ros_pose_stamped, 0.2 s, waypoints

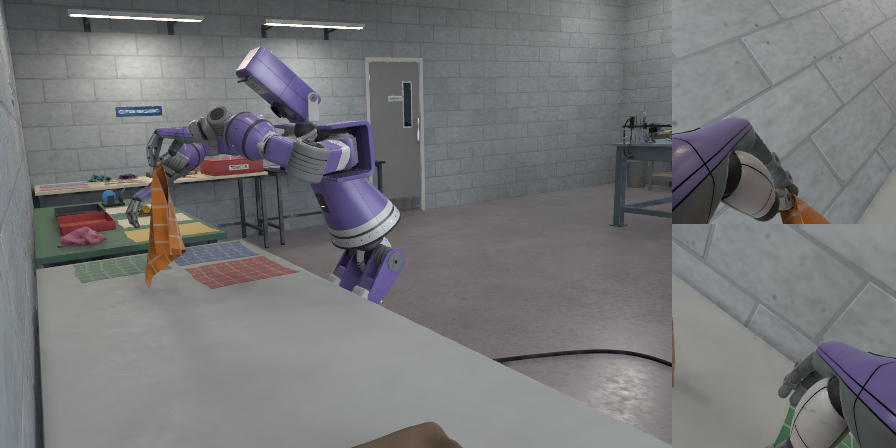R 591 -153 971, 8 7 -99, 99 10 9, 51, tips 15 14 125, 21 80 125, 4 80 125, -13 80 121. L 590 63 1174, 50 -30 -81, -70 41 -58, 0, tips 13 -43 124, 21 -50 125, 3 -48 126, -13 -47 122. Base. Camera 908 1641 1257, -48 -86 -18, -87 49 -5
right_pose: {position: {x: 0.5910, y: -0.1532, z: 0.9715}, orientation: {x: 0.667, y: 0.743, z: 0.052, w: 0.008}}
right_gripper: {position: 0.0512}
right_thumb: {thumb_x: 0.0145, thumb_y: 0.0137, thumb_z: 0.1247}
right_index: {index_x: 0.0214, index_y: 0.0800, index_z: 0.1252}
right_middle: {middle_x: 0.0036, middle_y: 0.0798, middle_z: 0.1254}
right_ring: {ring_x: -0.0126, ring_y: 0.0804, ring_z: 0.1214}
left_pose: {position: {x: 0.5899, y: 0.0635, z: 1.1741}, orientation: {x: -0.474, y: 0.826, z: -0.266, w: 0.151}}
left_gripper: {position: 0.0000}
left_thumb: {thumb_x: 0.0132, thumb_y: -0.0431, thumb_z: 0.1237}
left_index: {index_x: 0.0208, index_y: -0.0498, index_z: 0.1254}
left_middle: {middle_x: 0.0029, middle_y: -0.0475, middle_z: 0.1258}
left_ring: {ring_x: -0.0129, ring_y: -0.0471, ring_z: 0.1219}
base: {forward: 0.0000, left: 0.0000, turn_left: 0.000}

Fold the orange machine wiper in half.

right_pose: {position: {x: 0.5910, y: -0.1533, z: 0.9716}, orientation: {x: 0.667, y: 0.743, z: 0.052, w: 0.008}}
right_gripper: {position: 0.0515}
right_thumb: {thumb_x: 0.0147, thumb_y: 0.0143, thumb_z: 0.1247}
right_index: {index_x: 0.0213, index_y: 0.0802, index_z: 0.1252}
right_middle: {middle_x: 0.0037, middle_y: 0.0790, middle_z: 0.1253}
right_ring: {ring_x: -0.0126, ring_y: 0.0799, ring_z: 0.1214}
left_pose: {position: {x: 0.5830, y: 0.0600, z: 1.1945}, orientation: {x: -0.470, y: 0.828, z: -0.266, w: 0.150}}
left_thumb: {thumb_x: 0.0201, thumb_y: -0.0760, thumb_z: 0.1052}
left_index: {index_x: 0.0190, index_y: -0.0283, index_z: 0.1147}
left_middle: {middle_x: 0.0054, middle_y: -0.0361, middle_z: 0.1189}
base: {forward: 0.0000, left: 0.0001, turn_left: 0.000}
